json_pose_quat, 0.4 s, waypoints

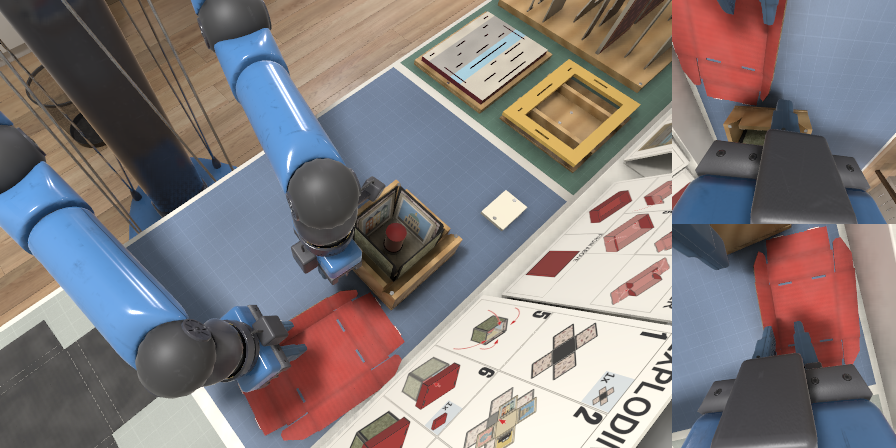R 613 -56 57, 8 46 -88, 99 -16 0, 29. L 574 57 82, -1 0 -100, -99 12 1, 0. Base. Camera 758 -84 694, -34 29 -89, 67 75 -1
{"right": {"position": [0.613, -0.056, 0.057], "rotation": [0.155, -0.739, -0.629, -0.184], "gripper": 0.029}, "left": {"position": [0.574, 0.057, 0.082], "rotation": [0.001, 0.663, -0.749, -0.003], "gripper": 0.000}, "base": [0.000, 0.000, 0.000]}

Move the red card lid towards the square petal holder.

{"right": {"position": [0.591, -0.052, 0.038], "rotation": [0.157, -0.738, -0.630, -0.184], "gripper": 0.036}, "left": {"position": [0.573, 0.057, 0.082]}}
